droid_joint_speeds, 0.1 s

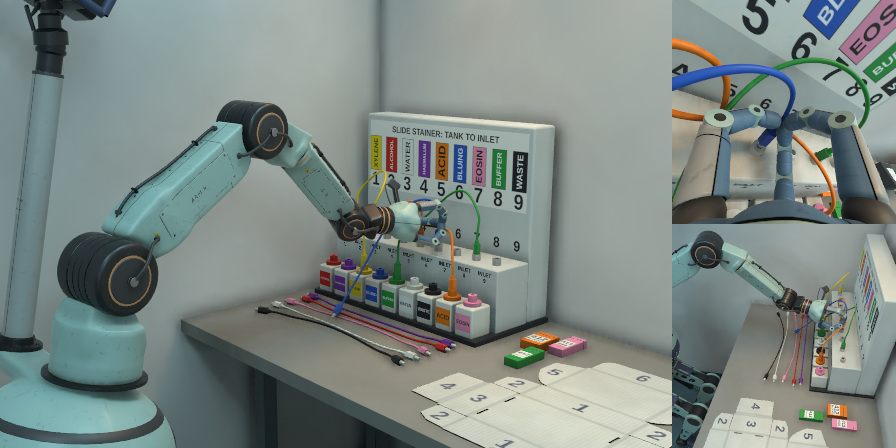R joints -9 40 82 34 -41 61, 791 42 214, 97 -21 -14, -20 -98 5, 1, tips 0 -12 132, 6 4 132, -4 3 132. Torso joints 150. Base. Camera -595 -1218 610, 63 75 -21, 76 -65 0

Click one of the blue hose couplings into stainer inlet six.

[0.02, 0.04, -0.02, -0.03, 0.00, 0.03, 1.00, 0.000, 0.000, 0.000, 0.000, 0.000, 0.000, 0.000, 0.000, 0.000, 0.000, 0.000, 0.000, 0.00]
